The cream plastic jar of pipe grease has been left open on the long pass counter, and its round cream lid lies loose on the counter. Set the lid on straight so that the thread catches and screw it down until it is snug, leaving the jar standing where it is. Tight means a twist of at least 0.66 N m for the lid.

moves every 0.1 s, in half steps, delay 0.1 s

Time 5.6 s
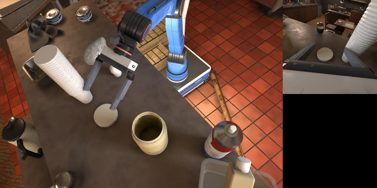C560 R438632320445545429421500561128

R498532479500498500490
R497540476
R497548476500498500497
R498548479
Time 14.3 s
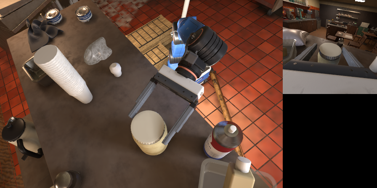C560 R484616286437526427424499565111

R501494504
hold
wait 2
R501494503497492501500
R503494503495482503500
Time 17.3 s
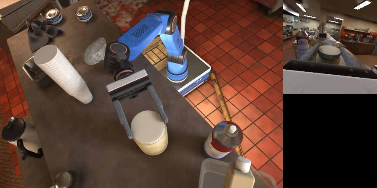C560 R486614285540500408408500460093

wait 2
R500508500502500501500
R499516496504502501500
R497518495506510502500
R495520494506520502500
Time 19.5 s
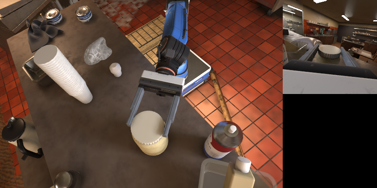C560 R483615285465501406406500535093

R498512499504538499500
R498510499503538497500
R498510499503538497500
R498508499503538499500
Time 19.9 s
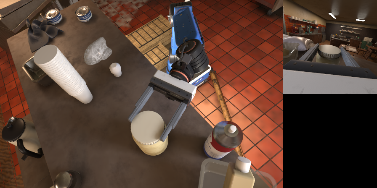C560 R483615285442501419419499558093

R497508501501538498500
R497508501501538498500
R497506501501540498500
R497506501501538498500
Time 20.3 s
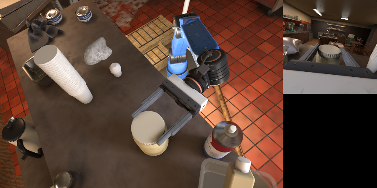C560 R482616286422501437437499578093

R497506501501532498500
R497504503501524498518
R499498504498512499500
R500494506
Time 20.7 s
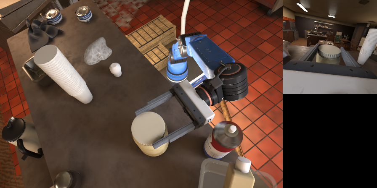C560 R482616286410501456456499590093

R500492506
hold
R501494504
R501494504499500502500
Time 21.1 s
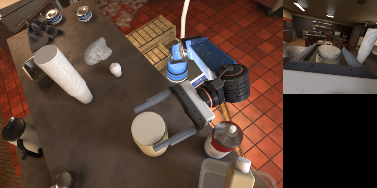C560 R482616286410501457457500590111

hold
hold
hold
R501494504498492499500
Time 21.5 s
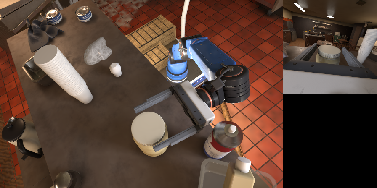C560 R482616286409500457457499591111

R501492503497482501500
R502490507499472502500
R504496501500464500500
R503496503501462498500
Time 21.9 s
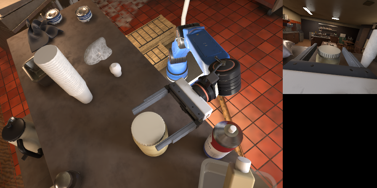C560 R482615286416499445445499584111

R506496502501460498500
R506496500503460499500
R506494502503460499500
R504496501501460498500
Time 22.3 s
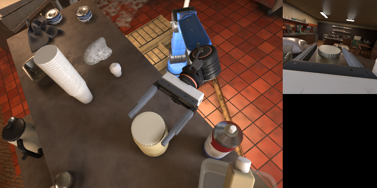C560 R483615285435499424424499565111

R505496504501460498500
R508494502500462500500
R506494502500464500500
R503494503500468500500
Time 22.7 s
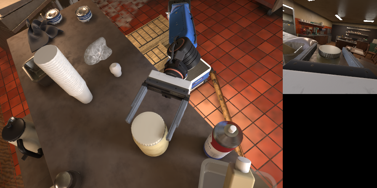C560 R484615284461500408408500539111

R503492505500476500500
R503494503500480500500
R503496503500480500500
R501494504500480500500
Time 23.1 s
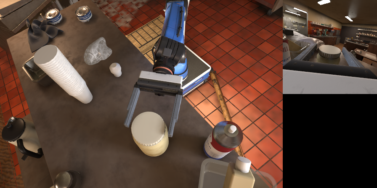C560 R484615284475500403403500525111

R501494503500482500500
R501496503500482500500
R503496503501482498500
R503494503501478498500
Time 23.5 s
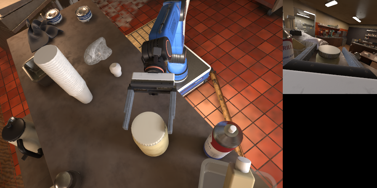C560 R484615284489500401401500511111

R506494502500474500500
R504494501500470500500
R506494502500466500500
R505494504500464500500
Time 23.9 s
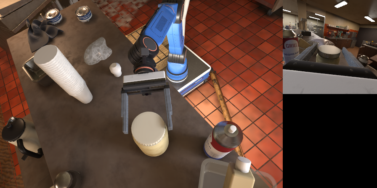C560 R485615284508500400400501492111

R507492504500462500500
R507494504500464500460
R505494504498472499460
R503492503498480499460
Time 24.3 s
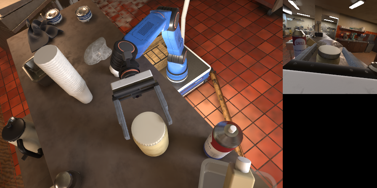C560 R486614285533500406406500467111

R503494503
R501496504500496500460
R503496505500500500490
R499496502500500500490
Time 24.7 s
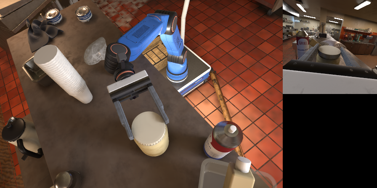C560 R486614285540500408408500460093

R501496503500500500490
R499496504
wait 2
R500508500502500501500
R499516497504502501500
R497518497506510502500
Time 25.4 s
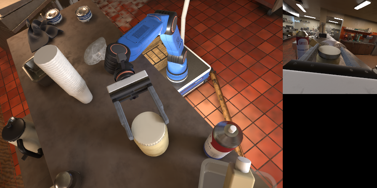C560 R486614285540499408408500460093

R497520497506520502500
R495520494506528502500
R495520496506534502500
R495520496506536502500
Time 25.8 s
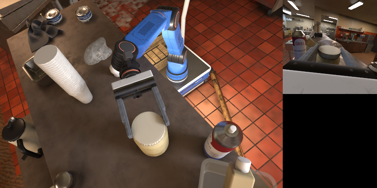C560 R486614284527500404404500473094

R495520496506538500500
R494518498506534500500
R496518499506528500500
R496516499506526502500
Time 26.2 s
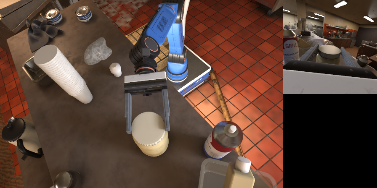C560 R485615284499501400400500501094

R496516499504524501500
R498516499504520499500
R498516499504518499500
R500516500504520499500
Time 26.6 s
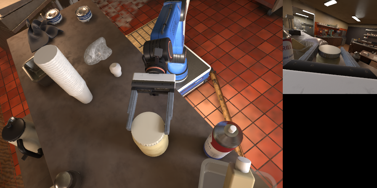C560 R484615284484500401401500516093

R500516500506520500500
R501514498507522498500
R501514498505524497500
R501514498504528499500
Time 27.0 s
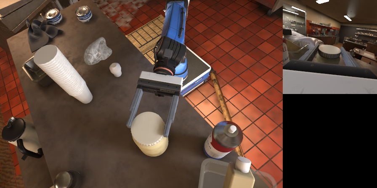C560 R483615284469501405405500531093

R498514499504534499500
R498512499503538499500
R498512499503538497500
R498510499503536497500
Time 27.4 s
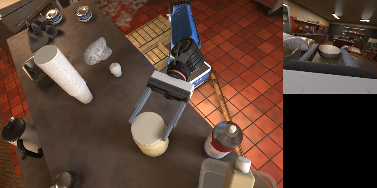C560 R483615285447500415415499553093

R496510501503538497500
R496508501501538498500
R497508501501540498500
R497506501501540498500
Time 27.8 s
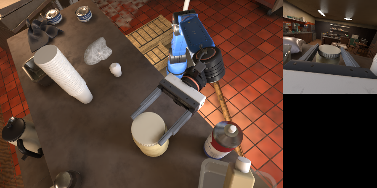C560 R482616285424501435435499576093

R499506502501538498500
R499506504501530498500
R499504504501522498518
R501500504500512500500
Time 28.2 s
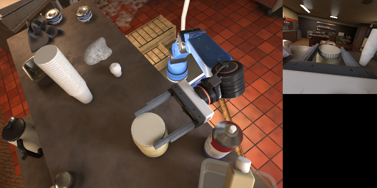C560 R482616285412501453453499588093

R502494507
R502494507498500499500
hold
R501492504
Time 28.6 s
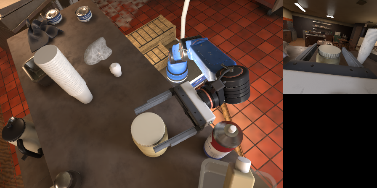C560 R482616286410501457457500590111

hold
hold
hold
hold
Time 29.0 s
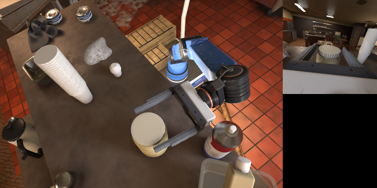C560 R482616286410501457457500590111

R501494503499492502500
R503492503499482502500
R501490509498472499500
R503496503500466500500
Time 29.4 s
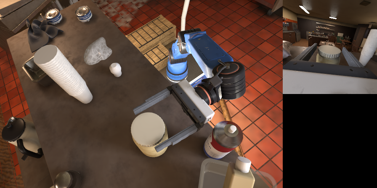C560 R482615286413499450450500587111

R501496503500462500500
R504496499501460498500
R504496501501460498500
R506496502503460499500
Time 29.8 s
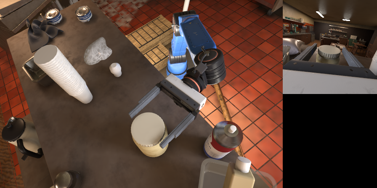C560 R483615285430499429429500570111

R505496504503460499500
R505494504501460498500
R506494502500462500500
R503492503500464500500
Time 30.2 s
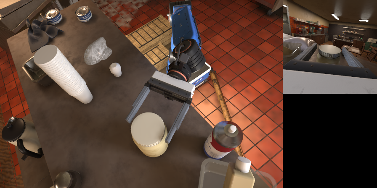C560 R483615284452500412412500548111

R503494503500468500500
R503492505500476500500
R503494503500480500500
R501496503500480500500
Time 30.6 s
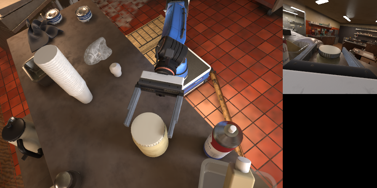C560 R484615284471500404404500529111

R501494504500480500500
R503496503500482500500
R503494503500482500500
R504496501501482498500
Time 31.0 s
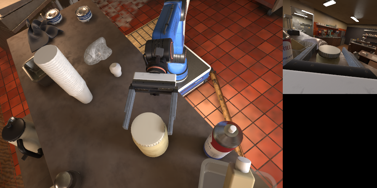C560 R484615284485500401401500515111

R501496503501478498500
R504494501500474500500
R504492501500470500500
R508494502500466500500
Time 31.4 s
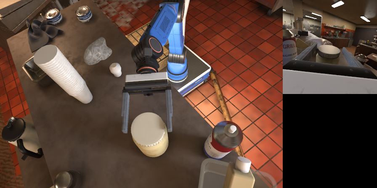C560 R485615284502500400400500498111

R505494504500464500500
R505494504500462500500
R506494502498464499460
R505494504498472499460
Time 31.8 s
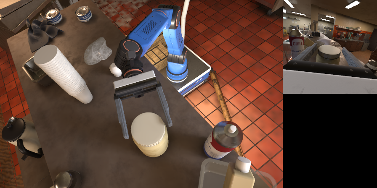C560 R486615284528500404404500472111

R505494506500480500460
R503492505
hold
R501496503498500499460
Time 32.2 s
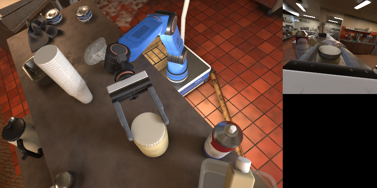C560 R486614284539500408408500461092

R501496503498500499490
R501496503500500500490
R501496503500500500490
hold
hold
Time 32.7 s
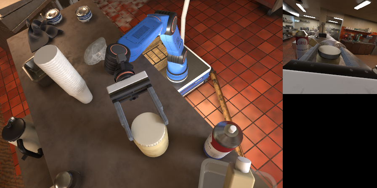C560 R486614284539500408408500461092

R500506500502500501500
R499516497504502501500
R497518495504510501500
R495518494506520502500
R495520494506530502500
R495520496506534502500
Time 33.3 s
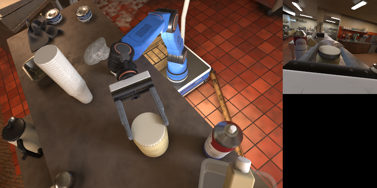C560 R486614284532500405405500468092

R495520496506536502500
R495520496506536502500
R494520498506534500500
R494520498506530500500
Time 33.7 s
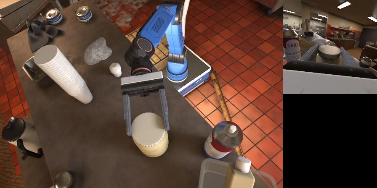C560 R485615284507500400400500493092

R496520499506526500500
R496520499506522500500
R498520499506520500500
R498518499506520500500
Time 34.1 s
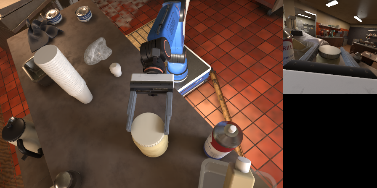C560 R484615283487500401401500513092

R501520498506520500500
R501518498506520500500
R501518498507522498500
R501518498507526498500
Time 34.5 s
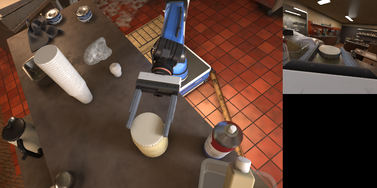C560 R483615284470500405405500530092

R501516498504530499500
R499518497505534497500
R499518497505536497500
R499522497505538497500
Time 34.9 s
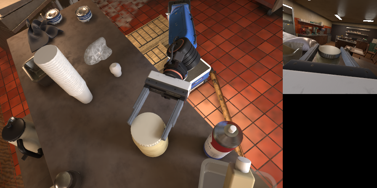C560 R483615284449500414414500551092

R497528497505538497500
R497532495506536495500
R497534495506536495500
R497534495506536495500
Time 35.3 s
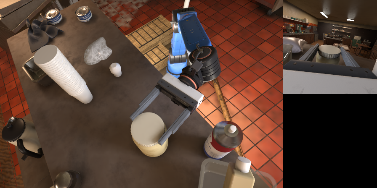C560 R482616285430500429429499570092

R497532495504536495500
R498530493502534494500
R500530494504528495500
R499522496501518496518
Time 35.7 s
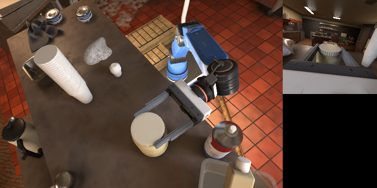C560 R482618286413500451451499587093

R501508498499506496500
R500502500499500497526
R500500500
hold
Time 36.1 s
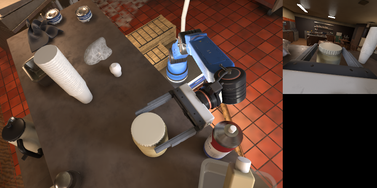C560 R482620285411500455455499589118

R502492507
hold
hold
hold
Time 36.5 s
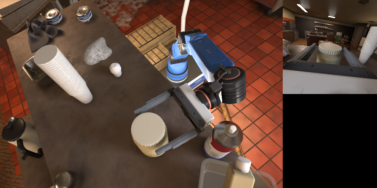C560 R482619285411500455455500589118

hold
hold
R499494504
hold
R499494504
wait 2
R501492504500492500500
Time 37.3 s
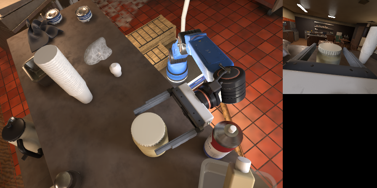C560 R482619285411500455455500589118

R501490504499482502500
R500482506499474502500
R503482503500468500500
R506478502501464498500
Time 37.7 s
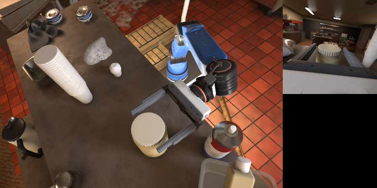C560 R482617285420499440440500580118

R504476501501462498500
R503476499503462497500
R501476496506462495500
R502476494506464495500
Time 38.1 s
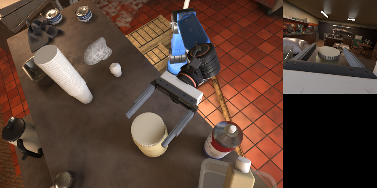C560 R482613284436501423423500564118

R500478494508464496464
R501484492510464495500
R501488492510464495500
R502494492508464496500
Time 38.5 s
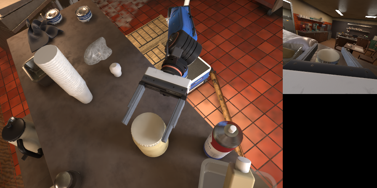C560 R482610282458509410409500542089

R504494493508466496500
R507496492509466497500
R509498492509464499500
R512498495506462500500
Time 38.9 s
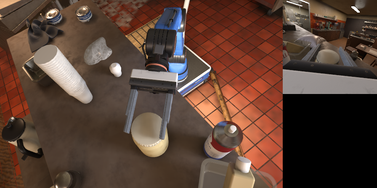C560 R483611279482515403402500518082

R513496500503462499500
R513500500503464499500
R511498504500466500500
R511498504500472500500
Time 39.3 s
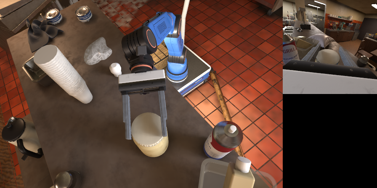C560 R485611279508518402400500492082

R509498505500480500500
R505506504500488500500
R502510501
R499506502
